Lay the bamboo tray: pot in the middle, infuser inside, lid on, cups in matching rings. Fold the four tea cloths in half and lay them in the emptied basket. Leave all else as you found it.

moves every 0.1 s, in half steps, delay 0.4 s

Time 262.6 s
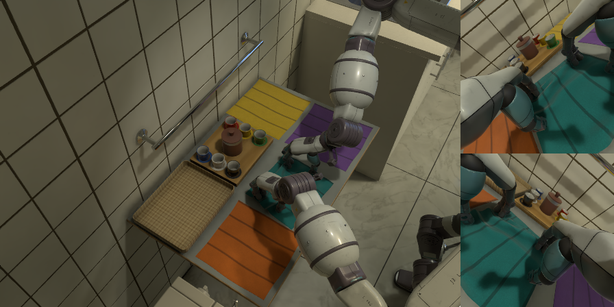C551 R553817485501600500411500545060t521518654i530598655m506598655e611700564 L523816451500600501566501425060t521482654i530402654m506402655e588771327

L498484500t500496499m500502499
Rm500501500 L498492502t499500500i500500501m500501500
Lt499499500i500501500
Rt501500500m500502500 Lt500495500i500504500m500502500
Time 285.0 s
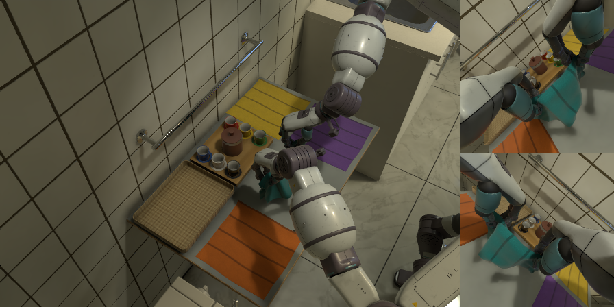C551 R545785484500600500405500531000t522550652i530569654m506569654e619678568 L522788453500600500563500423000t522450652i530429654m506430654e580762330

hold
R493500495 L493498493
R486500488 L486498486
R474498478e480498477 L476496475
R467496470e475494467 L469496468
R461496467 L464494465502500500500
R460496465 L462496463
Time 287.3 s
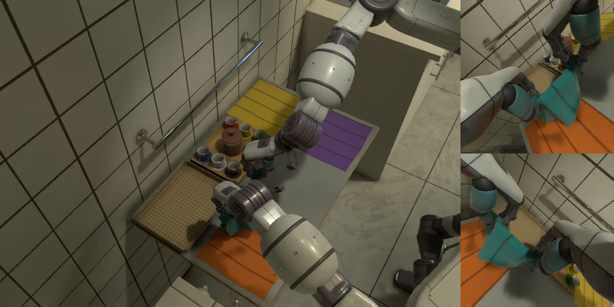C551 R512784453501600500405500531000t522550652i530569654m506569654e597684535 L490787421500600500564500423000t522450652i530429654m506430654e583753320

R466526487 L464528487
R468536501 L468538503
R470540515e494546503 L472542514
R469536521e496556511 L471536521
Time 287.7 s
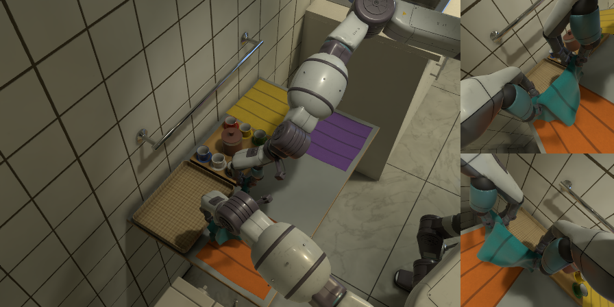C551 R503785446501600500405501531000t522550652i530569654m506569654e593688526 L481788413500600500564500423000t522450652i530429654m506430654e582753321

R467534525e497550509 L467532525
R463528526 L463526526
R462526528 L461524526
R463528526t501510497 L463524526
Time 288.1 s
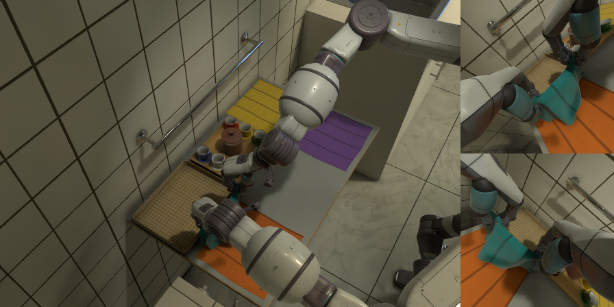C551 R496793446501600500405501531000t522550652i530569654m506569654e591695522 L474796414500600501564500423000t522450652i530429654m506430654e580756326

R461522526e498540500 L463522526
R461524526e501552504 L463520526e476500542
R462524528m500496498e500548500 L464520528
R460522528e499542492 L463516526
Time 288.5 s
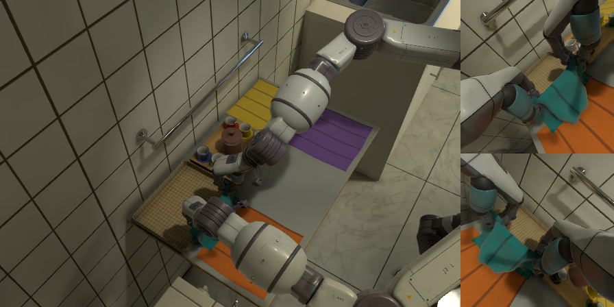C551 R488799452500600500405500531000t522550652i530569654m506569654e590704523 L466801420501600501564500423000t522450652i530429654m506430654e575759335

R461524526e501554494 L467520525
R461524526t501510497e503558491 L465518523
R463528526e502558488 L465520523
R461526526i500492497e503552481 L465518523
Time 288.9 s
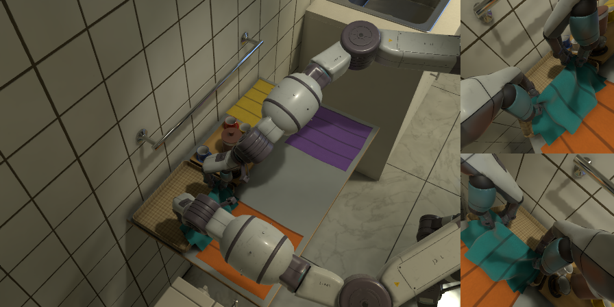C551 R480804458500600500405500531000t522550652i530569654m506569654e590713522 L458806425500600501564500423000t522450652i530429654m506430654e570760344

R462526528t501511496e503550477 L467516523
R462518528e500544472 L465510525
R463516526i499492497e501538467 L465510525
R463512526e499524464 L465504523
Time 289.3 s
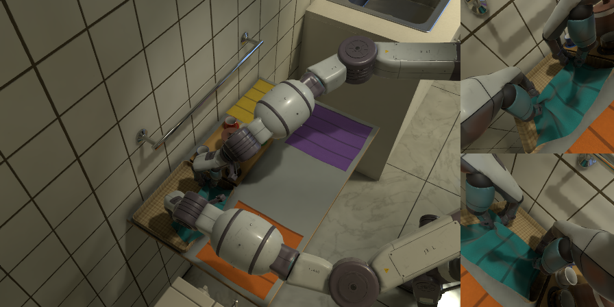C551 R471809463501600500405501531000t522550652i530569654m506569654e590725519 L451810430500600501564500423000t522450652i530429654m506430654e565760355

R469508521e495512466 L471504521
R474506516 L478504515
R481502509 L485502510
R489500506 L491498507
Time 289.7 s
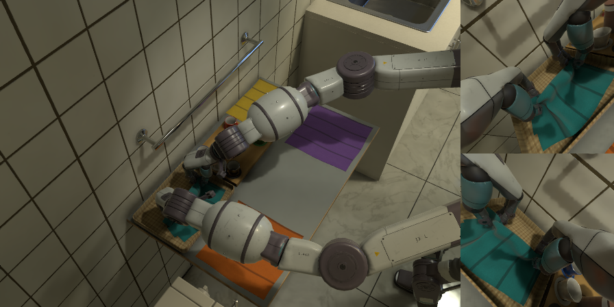C551 R463813469501600500405501531000t522550652i530569654m506569654e590735513 L443812435501600501564500423000t522450652i530429654m506430654e561758367

R496500503 L496500503
hold
hold
R498500500t501509497i500493497m500497499 L498500500t500493498i500507498
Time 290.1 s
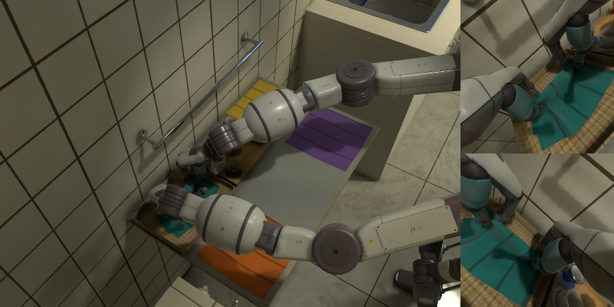C551 R458814472500600500405500531000t522550652i530569654m506569654e589736506 L439813439500600501564500423000t522450652i530429654m506430654e558755376

R496500501502498502500t500503499i500497499m500499500 L496500503500500502500t500499499i500503499m501500500
R496500501503498506500t500493501i500504500m500505501 L495498505503500504500t499508501i500496500m500495501
R496500503505500505500t500494501i500503500m500503500 L494500503503498504500i500498501m500497501
R497498505505500505500t500490501i500507500m500506500 L494498503503498504500t499511502i500493501m500494501
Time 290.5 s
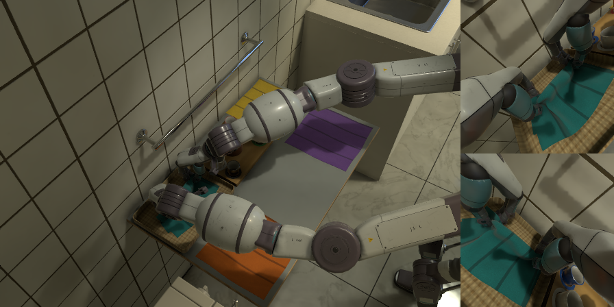C551 R458814472500600500405500531000t522550652i530569654m506569654e589736505 L438813439500600500564500423000t522450652i530429654m506430654e558754377

R496498501503500506500t500496500i500502500m500502500 L495498505503500504500t500505501i500497500m500498500
R496500503503500506500t500495500i500504500m500504500 L495500505503500504500t500505501i500495500m500495500
R496502503503500506500t500498500m500502500 L495500505501500504500t500501500i500499500m500499500
R497500505503500504500t500495500i500505500m500505500 L496500503501500504500t500504500i500496500m500496500
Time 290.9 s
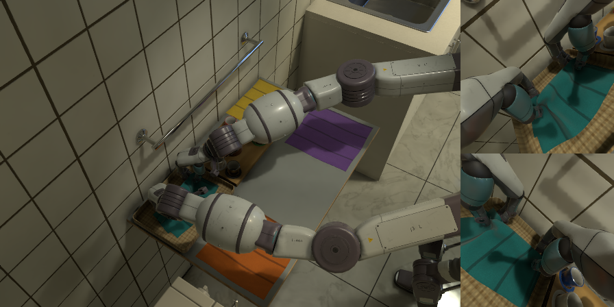C551 R457814473497600503405496530007t522545653i530572654m506572654e589736506 L437813439498600502565503424009t522456652i530427655m506426654e558755377

R498498502503500504500t500493500i500507500m500507500 L496498503t500506500i500494500m500494500
R498494502503500504500t500493500i500507500m500507500 L496496501502500502500t500507500i500494500m500494500
R498492502503500504500 L496490503503500504500i500496500
R500484502505500503500 L496486503503500504500t500502500
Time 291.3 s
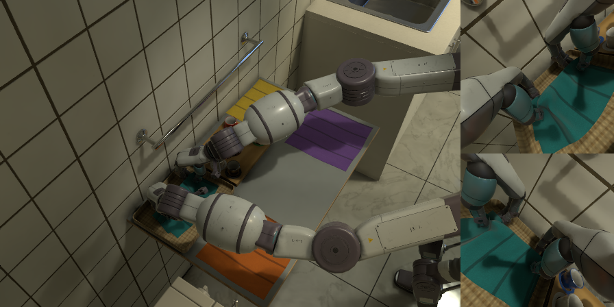C551 R456814473492600505405491530016t521540653i530576654m506576654e590736507 L436812440495600503564505424019t521461653i530422655m506422655e558755377

R502478500505500505500 L496478503503500504500
R504470499503500506500 L496470501503500506500
R506464497503500504500 L497466496503500506500
R510460497 L501464492503500504500
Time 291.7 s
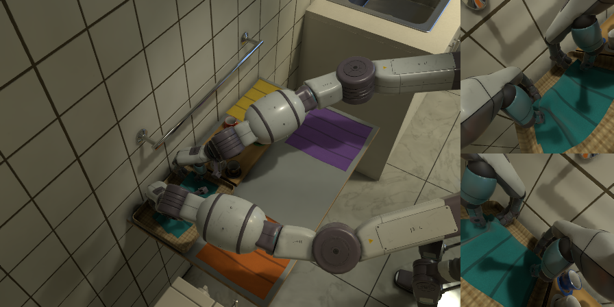C551 R455813474490599507405488530030t521533653i530584654m506584654e590736508 L435811441493600504564508424031t521468653i530416655m506416655e558755377

R515462494t500497500i500502500m500502500 L504462489502500502500t500501500i500499500m500499500
R519464491i500503500m500503500 L510466484t500502500i500497500m500497500
R523470491498502498500 L515468480502500500500t500501500i500499500m500499500
R528476484497502496500t500496500i500504500m500504500 L519474479502498498500t500504500i500496500m500496500
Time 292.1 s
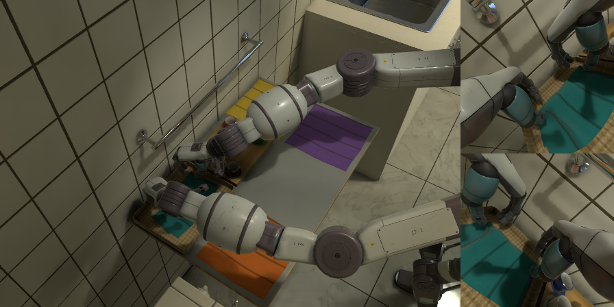C551 R456806474486599509406484529031t521532653i530584654m506584654e590732513 L434804441489599506564511424032t521468653i530416655m506416655e558755374

R529480479497504494500t500497500i500502500m500502500 L522480474500496498500t500501500i500499500m500499500
R529486477495504495500t500495500i500505500m500505500 L526488474497496496500t500504500i500496500m500496500
R531492477495504495500t500498500i500502500m500502500 L528492472497496494500t500501500i500499500m500499500e512498456
R533492477497504494500t500495500i500505500m500505500 L526490474t500504500i500496500m500496500e512496458
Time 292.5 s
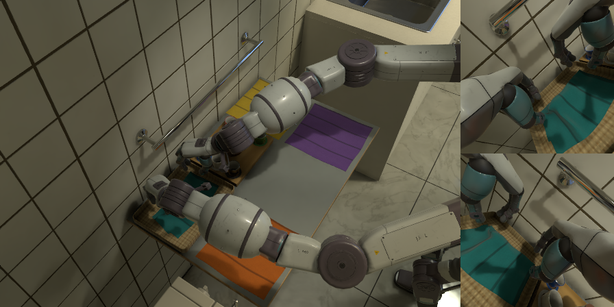C551 R461799472487599509406485530036t521530653i530587654m506587654e590728519 L437797437489599507564513424035t521470653i530414655m506414655e560755367

R531490477497504494500t500498500i500502500m500502500 L526488472499496496500t500501500i500499500m500499500
R529490477497504494500t500495500i500505500m500505500 L526490472499496496500t501504500i500496500m500496500
R527494480t500498500i500501500m500501500 L525494476499498496500t501501500i500499500m500499500
R524494482497502496500t501495500i500504500m500504500 L519494481499498496500t500504500i500496500m500496500
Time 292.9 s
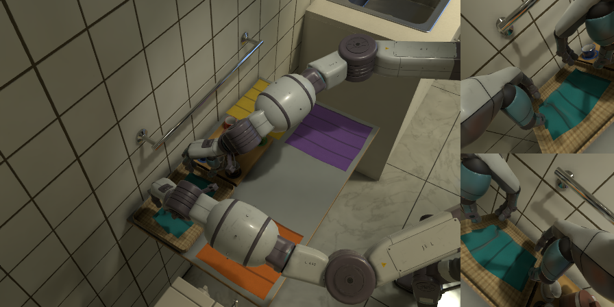C551 R468796467490599506406488533045t521526653i530591654m506591654e591725523 L443794431491599505567510426041t521472653i530411655m506411655e562755358

R518494487i500503500m500503500 L514494484t500507500i500494500m500494500
R511496492 L510498488498498498500
R507496493500502498500t500498500 L507498495
L504500497500500498500
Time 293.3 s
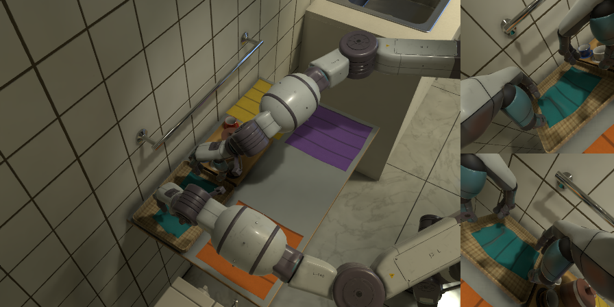C551 R474794462493600505407491536053t521522653i530595654m505595654e591724524 L448792426493600504569508428047t521475653i530408655m506408655e566755350

L500500498
R500502500
hold
hold
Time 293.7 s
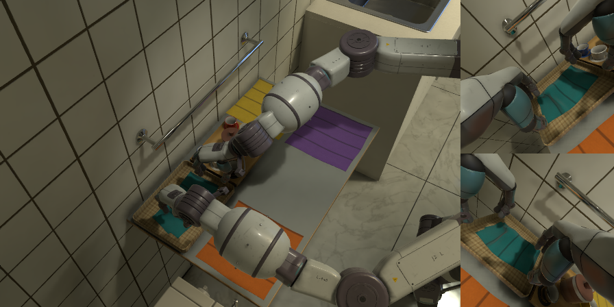C551 R477793461494600504407493537059t522518653i530598654m505598654e591723525 L450792424494600503570507428059t521482653i530402655m506402655e567755346

L496506503
L491512505
L481520511502500500500t500503500i500497500m500497500
L476526514t500501500i500499500m500499500
L474532514502500500500t500504500i500497500m500497500
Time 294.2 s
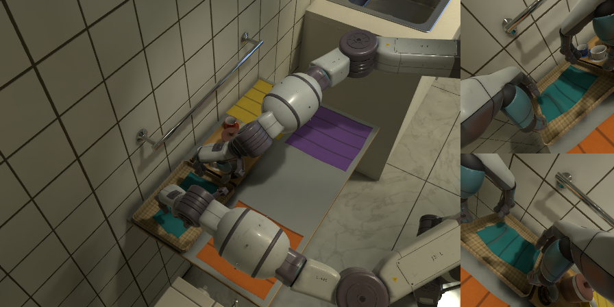C551 R477793461494600504407493537059t521518653i530598654m505598654e591723525 L450792424494600504569507428059t521482653i530402655m506402655e567755346

L474532514502500502500t500504500i500496500m500496500
L476534514
L479536511
L485538508
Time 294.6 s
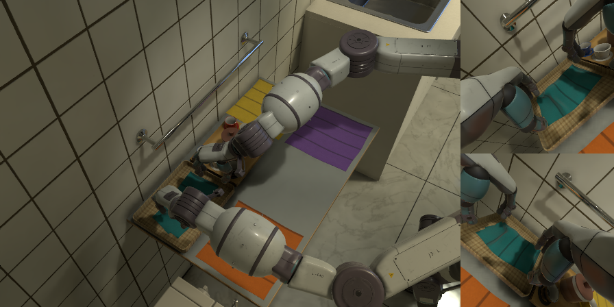C551 R477793460494600504407493537059t521518653i530598654m505598654e591723525 L447796426495600505569507428063t521483653i530401655m506400655e565756351

L491538505
L496534501
L498526500
L498518500
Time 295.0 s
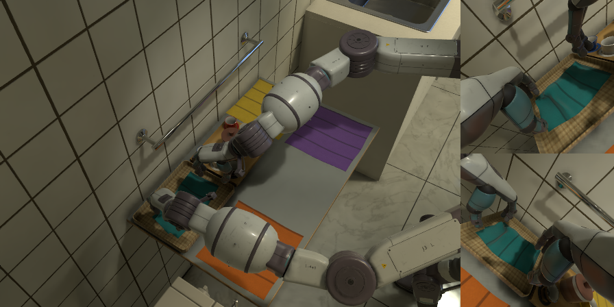C551 R477793460494600504407493537059t521518653i530598654m505598654e591723525 L442803429495600506569508428070t521487653i530397655m506397655e563758359

L500512502502500500500
hold
hold
L500500498
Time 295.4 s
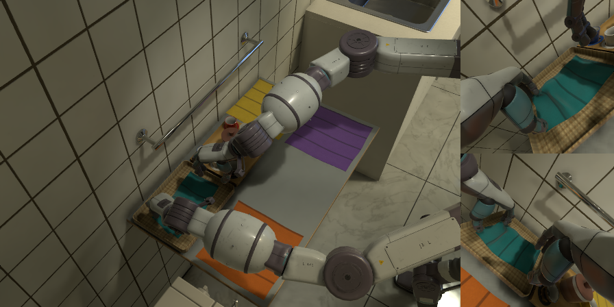C551 R477793460494600504407493537059t521518653i530598654m505598654e591723525 L440810429494600506569508428070t521487653i530397655m506396655e563760362

hold
hold
hold
L498504502
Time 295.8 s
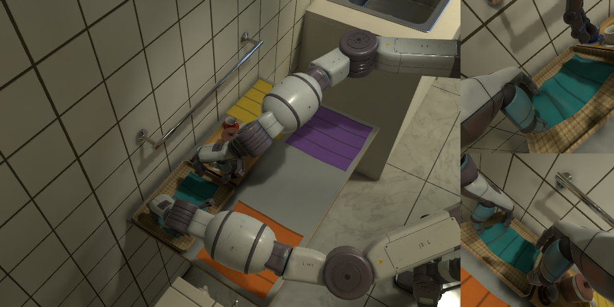C551 R477793461494600504407493537059t521518653i530598654m505598654e591723525 L440812430494600507569509428070t521487653i530397655m506396655e563760363

L495510505
L493512505
L494512503
L498510502
hold
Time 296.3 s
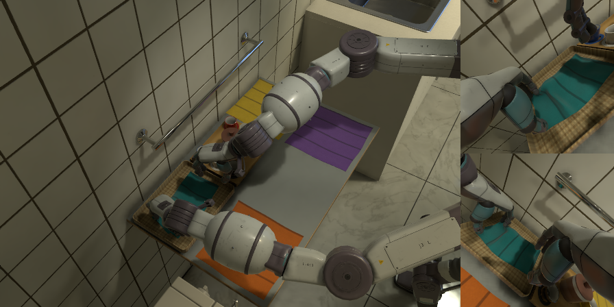C551 R477793460494600504407493537059t521518653i530598654m505598654e591723525 L440812429494600507569509428070t521487653i530397655m506396655e563760363

L500506500
L500506500500500502500t501499500
L498506500
L496506503
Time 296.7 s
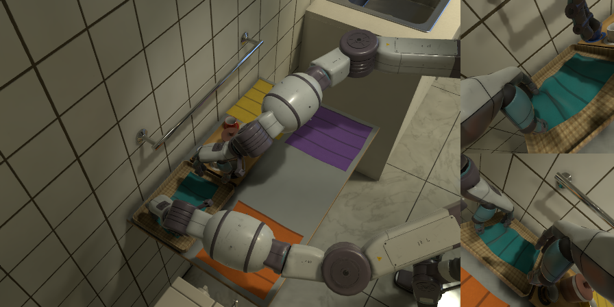C551 R477793461494600504407493537059t521518653i530598654m505598654e591723525 L439814430495600506569508429071t521488653i530397655m506396655e563760365

L495504505
L493504505
L491504505
L493504505t500498500
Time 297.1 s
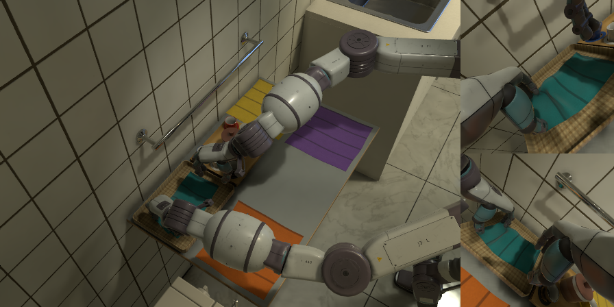C551 R477793460494600504407493537059t521518653i530598654m505598654e591723525 L439814430494600506569508429071t521488653i530397655m506396655e563760365

L493504505
L493504505
L493504505
L495504505
